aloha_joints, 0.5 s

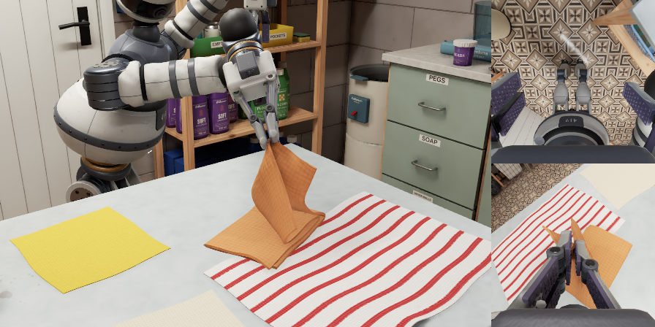R joints 114 -15 -118 99 99 -69 2, 442 -566 160, 33 -72 -61, -94 -18 -29, 3. L joints 157 7 84 76 -45 -102 71, 344 -8 196, 0 0 -100, 0 -100 0, 120. Torso joints 391. Camera 543 -1384 451, -15 91 -38, 99 16 -1
[2.743, 0.130, 1.474, 1.320, -0.783, -1.779, 1.237, 1.00, 1.983, -0.269, -2.066, 1.724, 1.728, -1.199, 0.030, 0.03, 0.391]

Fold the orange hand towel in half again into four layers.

[2.742, 0.130, 1.474, 1.321, -0.783, -1.778, 1.237, 1.00, 2.021, -0.293, -2.050, 1.890, 1.955, -1.254, -0.506, 0.00, 0.391]
